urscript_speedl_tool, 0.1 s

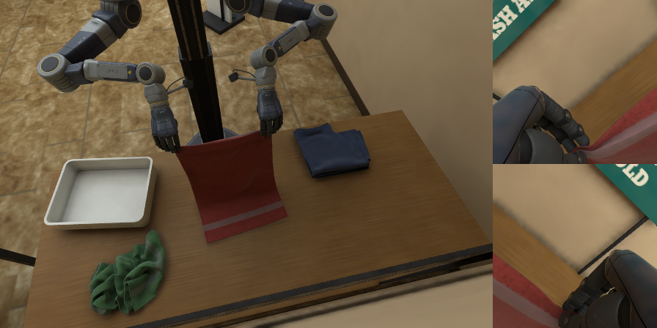R -242 723 491, 5 98 -21, 28 -22 -94, 0, tips 16 36 125, 18 52 126, 3 52 125, -13 47 121, -28 49 109. L 52 723 551, 4 98 -21, -11 22 97, 1, tips 10 -36 124, 22 -51 125, 3 -53 126, -13 -48 122, -28 -49 109. Base. Camera 1079, -1 86 50, 100 1 0

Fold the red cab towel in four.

speedl(in_tool([0.010, -0.126, 0.066, 0.15, 0.02, -0.04]), a=5) # right
rq_move(255) # right
set_thumb([0.000, 0.000, 0.000]) # right
set_index([0.000, 0.000, 0.000]) # right
set_middle([0.000, 0.000, 0.000]) # right
set_ring([0.000, 0.000, 0.000]) # right
set_little([0.000, 0.000, 0.000]) # right
speedl(in_tool([0.008, 0.125, 0.062, -0.15, 0.00, 0.01]), a=5) # left
rq_move(255) # left
set_thumb([0.000, 0.000, 0.000]) # left
set_index([0.000, 0.000, 0.000]) # left
set_middle([0.000, 0.000, 0.000]) # left
set_ring([0.000, 0.000, 0.000]) # left
set_little([0.000, 0.000, 0.000]) # left
set_base([0.000, 0.000, 0.00])
